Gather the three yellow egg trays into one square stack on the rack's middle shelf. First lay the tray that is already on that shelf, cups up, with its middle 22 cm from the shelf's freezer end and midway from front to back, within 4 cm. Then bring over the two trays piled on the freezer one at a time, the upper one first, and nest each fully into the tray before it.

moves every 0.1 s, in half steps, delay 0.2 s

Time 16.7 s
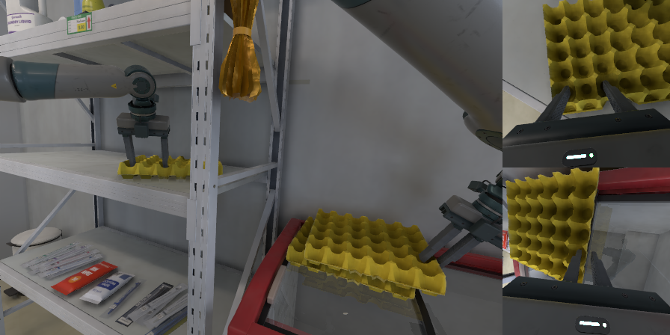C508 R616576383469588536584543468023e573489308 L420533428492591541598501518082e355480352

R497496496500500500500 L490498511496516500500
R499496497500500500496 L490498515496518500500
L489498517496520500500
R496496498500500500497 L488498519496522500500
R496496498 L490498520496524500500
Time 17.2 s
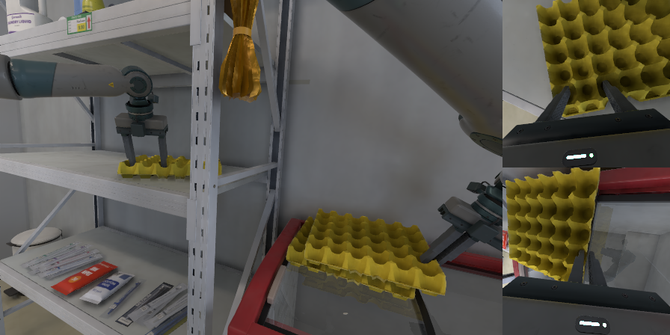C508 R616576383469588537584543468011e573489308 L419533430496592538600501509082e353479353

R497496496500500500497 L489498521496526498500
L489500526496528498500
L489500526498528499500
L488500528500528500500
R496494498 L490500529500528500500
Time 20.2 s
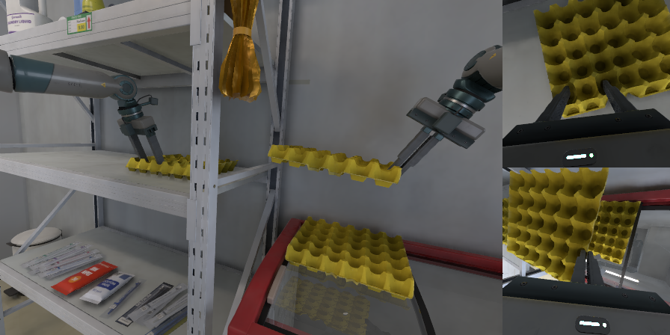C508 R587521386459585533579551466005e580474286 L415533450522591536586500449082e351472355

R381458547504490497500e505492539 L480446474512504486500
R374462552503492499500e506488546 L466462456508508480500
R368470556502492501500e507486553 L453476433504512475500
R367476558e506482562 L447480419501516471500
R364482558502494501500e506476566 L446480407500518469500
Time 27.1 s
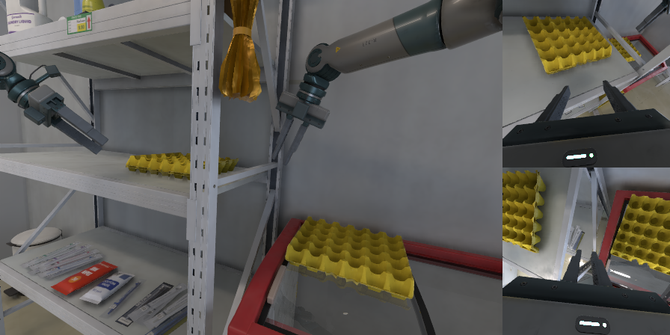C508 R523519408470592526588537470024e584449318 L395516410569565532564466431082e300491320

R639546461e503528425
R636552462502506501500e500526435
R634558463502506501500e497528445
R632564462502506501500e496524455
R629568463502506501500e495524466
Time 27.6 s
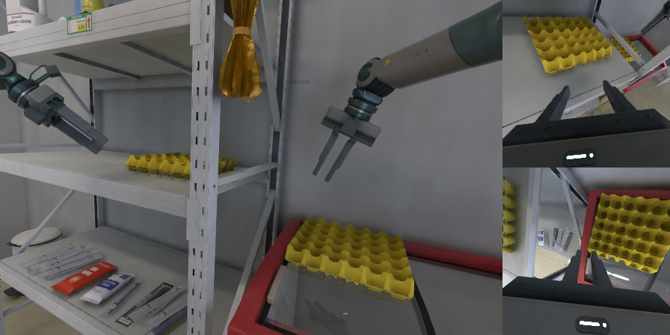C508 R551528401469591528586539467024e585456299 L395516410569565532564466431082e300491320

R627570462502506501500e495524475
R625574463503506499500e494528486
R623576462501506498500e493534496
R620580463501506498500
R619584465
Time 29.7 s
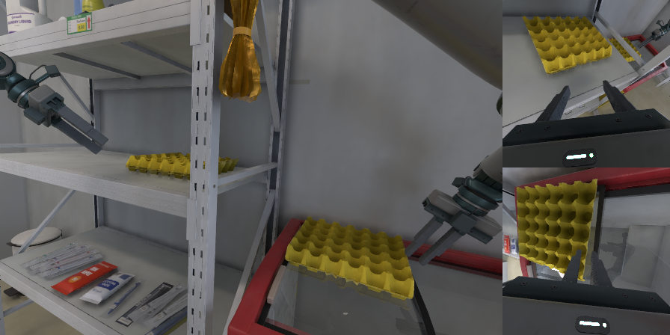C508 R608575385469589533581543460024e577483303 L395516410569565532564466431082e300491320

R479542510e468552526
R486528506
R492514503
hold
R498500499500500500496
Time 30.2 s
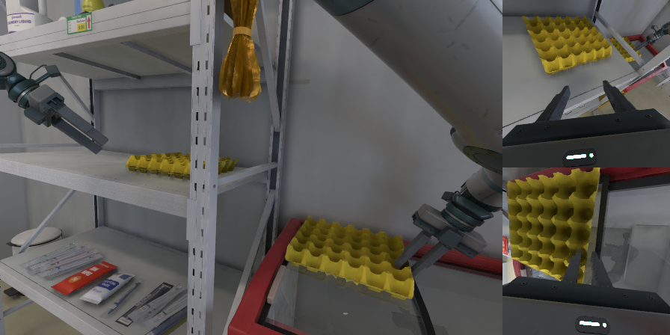C508 R605584388469589533581543460024e571494307 L395516410569565532564466431082e300491320

hold
R499496497500500500496
hold
R499496497500500500496
hold
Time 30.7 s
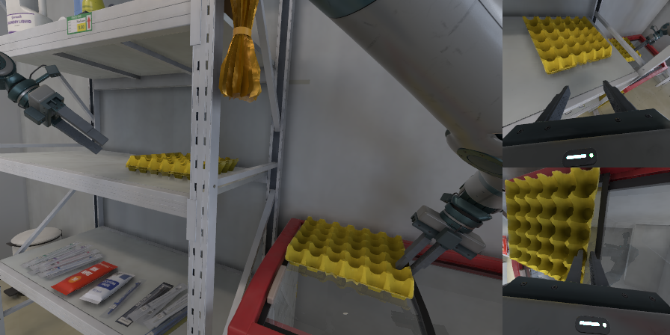C508 R604585388469589533581543460016e570494308 L395516410569565532564466431082e300491320

R498496499502500501497
hold
R497496496500500500497
hold
R499494497
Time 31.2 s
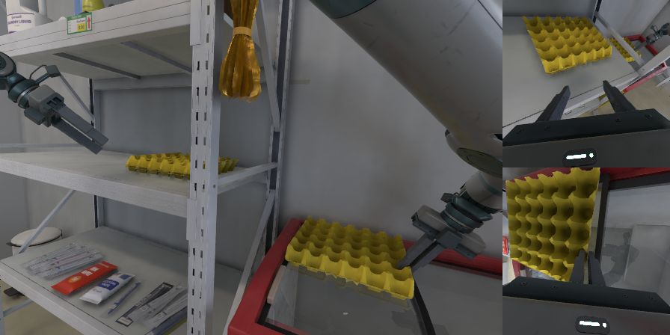C508 R604585388468589534581544460006e570494308 L395516410569565532564466431082e300491320

R499482497501500503500e496500498
R499462497e499502493
R497436496501502507500e506492483
R495412493502502510500
R489392490501500512500
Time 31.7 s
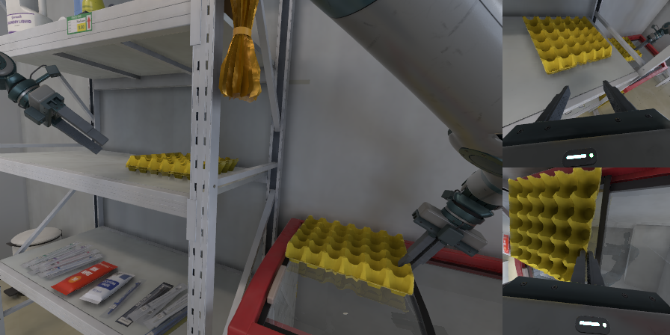C508 R604582388468589533581544461005e570494308 L395516410569565532564466431082e300491320

R482378491501498512500
R475370492502498510500e524460458
R466370492501498507500e521464455
R460370491e521458450
R455372491500496504500
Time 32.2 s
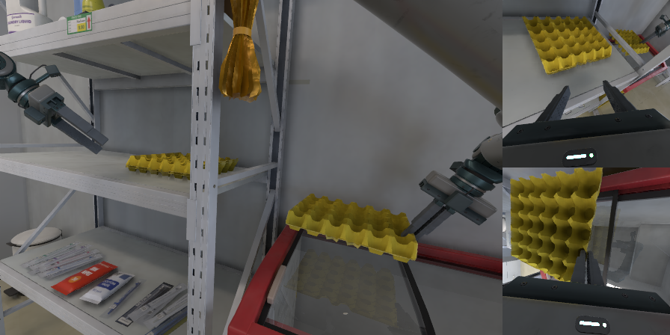C508 R602560387462586534578549461005e574488299 L395516410569565532564466431082e300491320

R453374491
R450380492
R451396495501498503500e509474478
R454414499e506484488
R467444499501498503500
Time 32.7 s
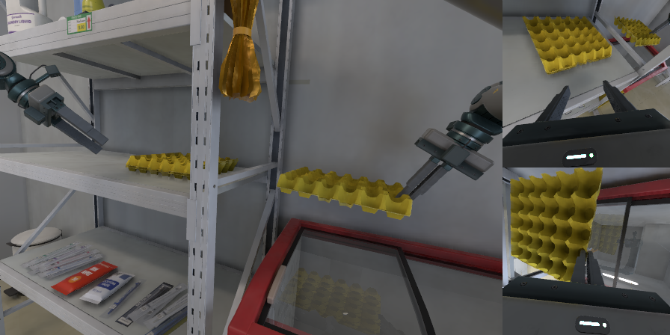C508 R594535386461586533578550462005e578479290 L395516410569565532564466431082e300491320

hold
R492486498
hold
hold
hold
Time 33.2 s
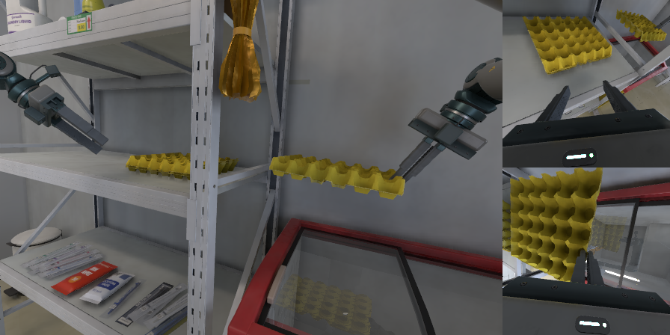C508 R589527386459585533577551462005e579477287 L395516410569565532564466431082e300491320

hold
hold
R499498497
hold
hold
R496498498
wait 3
R481476502502498501500
R461456507
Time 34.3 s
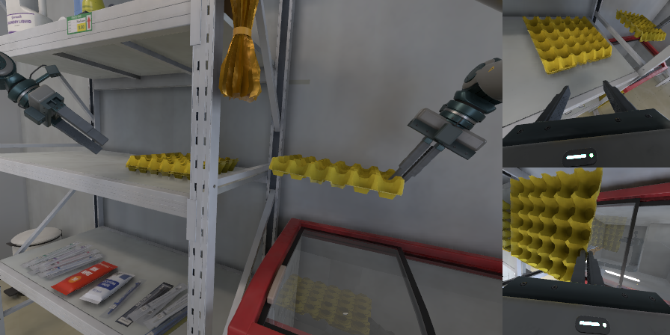C508 R588527386459585533577551462005e579477287 L395516410569565532564466431082e300491320

R431436516503496499500e504490502
R407428524503494499500e504490509
R386434534e503492520
R374444543502494501500e504492531
R366458550e505492543
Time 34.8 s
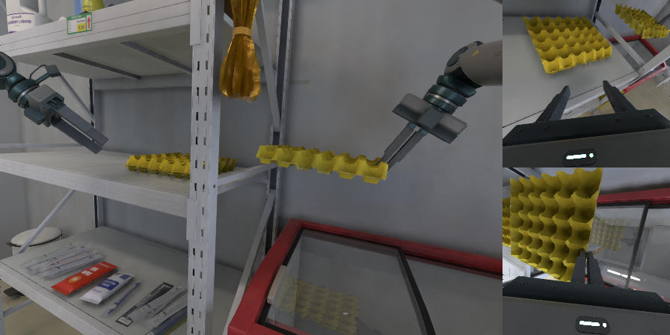C508 R578518389460586533579551465005e580476287 L395516410569565532564466431082e300491320

R362470555503496504500e506490550
R360480558e507484557
R360486558e506476566
R360490558e505470577
R361494561501498503500e504466583
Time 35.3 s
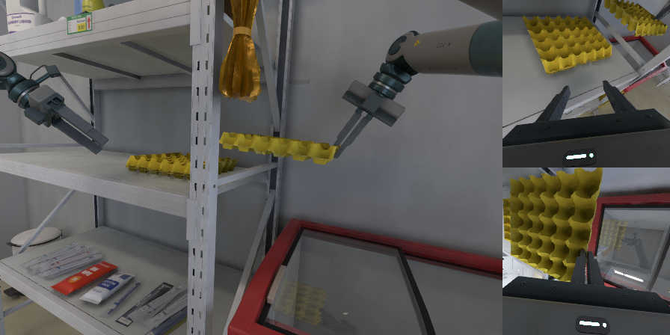C508 R551511400459585532579551467005e581473295 L395516410569565532564466431082e300491320

R362498562e504450592
R362500564502496501500e507418600
R362502562e504386610
R362504562e495368623
R362508562e480372636
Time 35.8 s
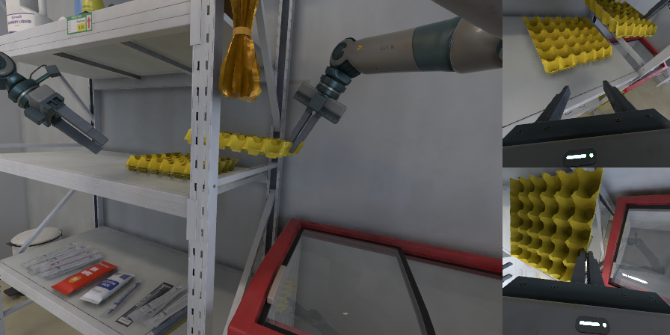C508 R524511413458585531580551468005e582465311 L395516410569565532564466431082e300490320

R360512563501498503500
R360514563501496503500
R370514561
R390510552
R415508539502498501500
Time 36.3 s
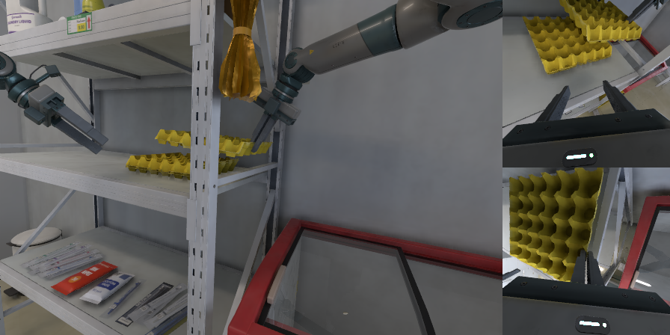C508 R500513425458585531580551469005e578442337 L395516410569565532564466431082e300490320

R445502524
R470500510
hold
hold
hold
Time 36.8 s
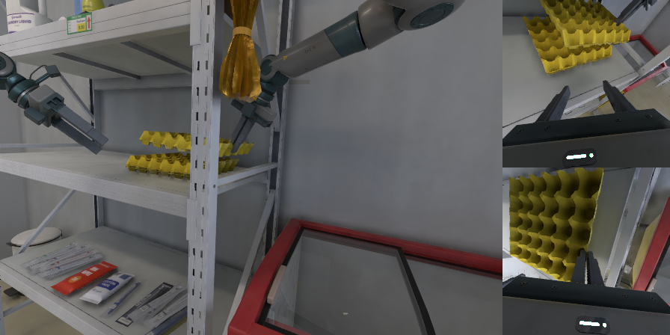C508 R484515433457585530581551470005e570435353 L395516410569565532564466431082e300490320

hold
R475498510499500497500
R451500520498500495500
R429504529497500492500
R423512532498500490500
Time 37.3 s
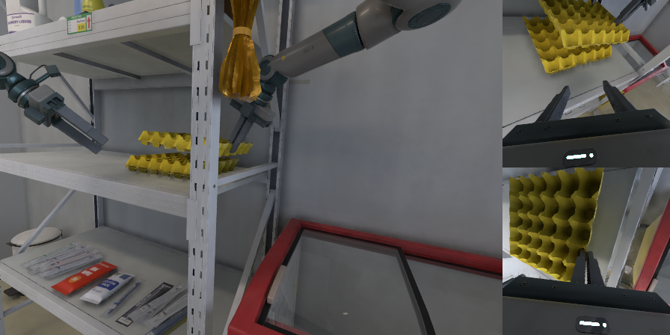C508 R482515434458585530581551470005e569435354 L395516410569565532564466431082e300491320

R438526524497500487500
R460538513496500487500e443506563
R480542503496500487500
R492536498496500487500
R497522496
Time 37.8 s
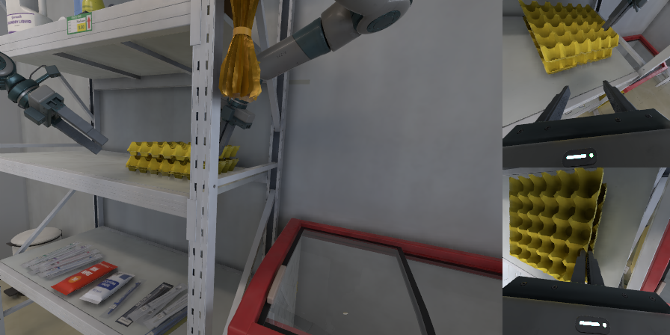C508 R470520440465590527585543468005e557431369 L394516410569565532564466431082e300490320

R499510497498500495523
R499502497
hold
hold
R500496496
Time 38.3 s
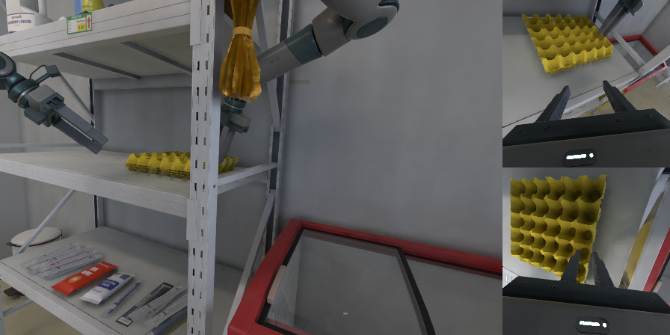C508 R470524440470592525587538468028e553432373 L395516410569565532564466431082e300490320

R503486495
R505474489
R508464488
R509464487
R507472490
hold
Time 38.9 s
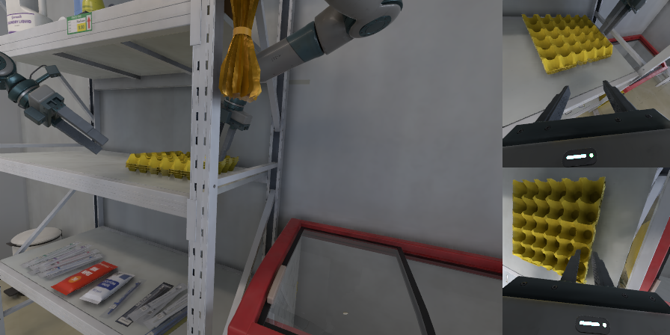C508 R471521439470592525587538468028e555432371 L395516410569565532564466431082e300490320

hold
hold
hold
R512482486 L490498477
R526470471500500500540 L480498456
R551466445500500500540 L471498438
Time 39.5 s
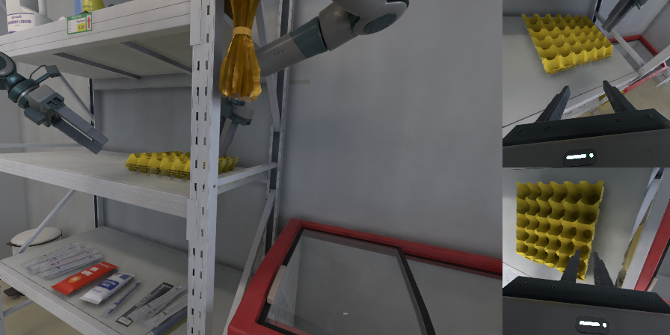C508 R472518438470592525587538468028e556431370 L395516410569565532564466431082e300490320

R571472424500500500540 L469496430
R590484409 L469496428
R600492405 L471498433
R608494407 L479500453
R611492411
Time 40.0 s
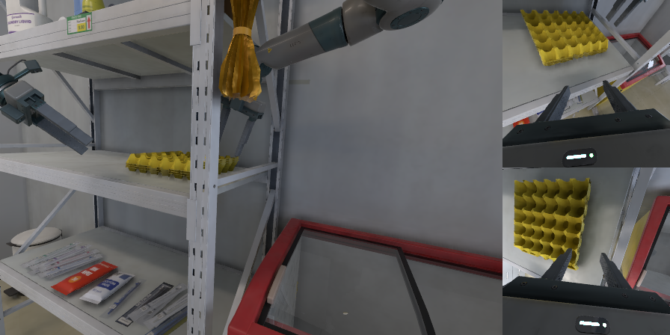C508 R482513428470592526587538467070e567434357 L390516399569565532564467431082e293491311

R611490415e556556365 L495500488
R607486422
R592486435
R571488449
R546490467
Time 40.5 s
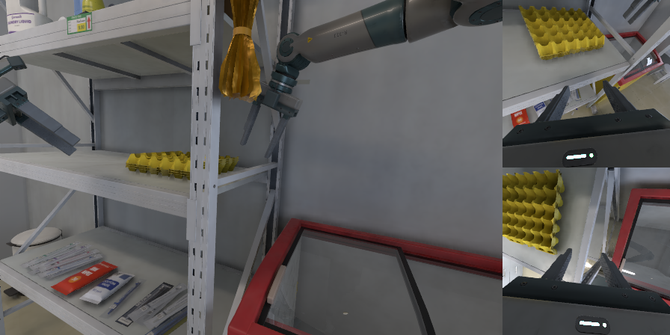C508 R504512411470592526587538467070e581444330 L387516394569565532564466431082e290491307

hold
hold
R502498496
hold
hold
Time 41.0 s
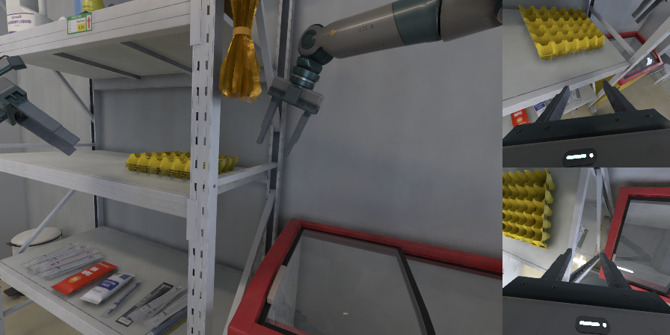C508 R514510405470592525587538468070e584449318 L387516394569565532564466431082e290491307

hold
hold
hold
hold
hold
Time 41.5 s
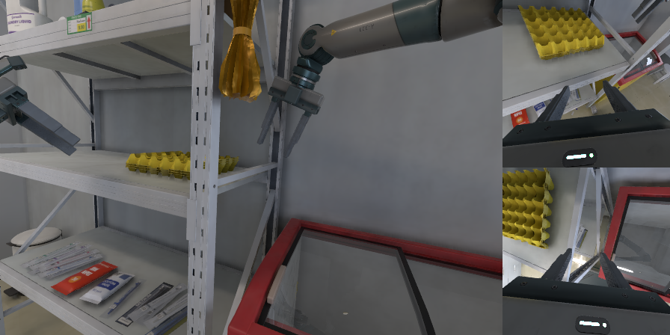C508 R514510404470592525587538467070e584449318 L387516394569565532564466431082e290491307

hold
hold
hold
hold
hold
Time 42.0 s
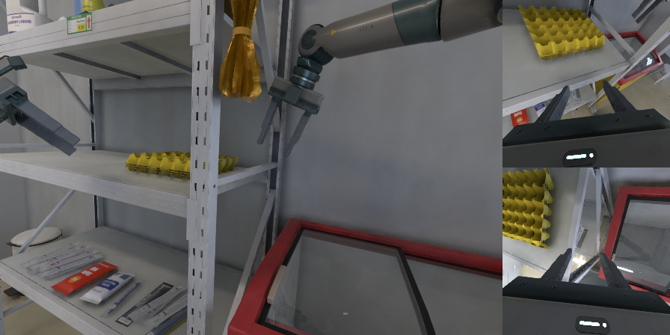C508 R514510405470592525587538467070e584449318 L387516394569565532564466431082e290491307

done
